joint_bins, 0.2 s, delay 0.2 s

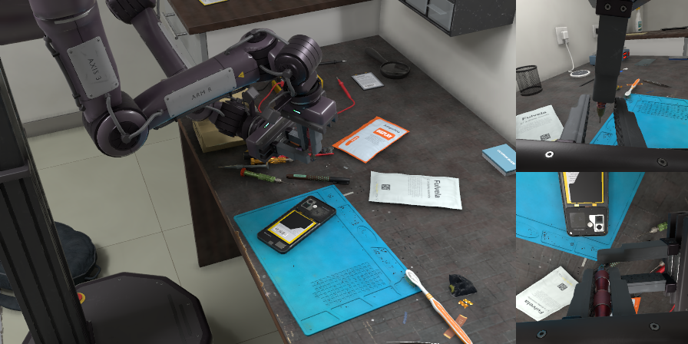R joints 4 0 -9 99 60 -95 -79, 476 -214 155, 17 9 -98, -49 87 0, 15. L joints 31 2 -96 47 35 23 -139, 477 -204 132, 50 -87 0, -85 -49 -18, 26. Torso joints 864. Camera 67 -1123 863, 24 75 -61, 94 -34 -4

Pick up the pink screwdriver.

139 130 127 106 134 129 146 1 131 132 120 149 110 96 125 60 128
